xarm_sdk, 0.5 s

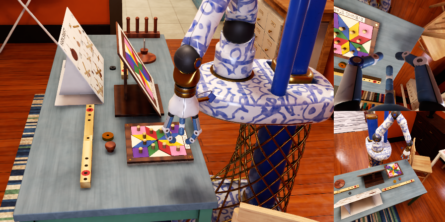R 278 322 153, 1 -1 -100, 18 98 -1, 33, tips 0 -25 146, 21 12 147, -21 13 146. Base. Camera 454 1241 834, -12 -84 -54, -99 11 4
arm.set_servo_cartesian([277.6, 321.7, 153.4, -179.6, 0.5, 169.7])
arm.set_gripper_position(199)
arm.move_thumb(0.0, -24.8, 146.4)
arm.move_index(21.0, 12.1, 146.6)
arm.move_middle(-21.3, 12.6, 146.4)
base.move(0.0, 0.0, 0.0)

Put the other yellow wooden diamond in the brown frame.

finish()
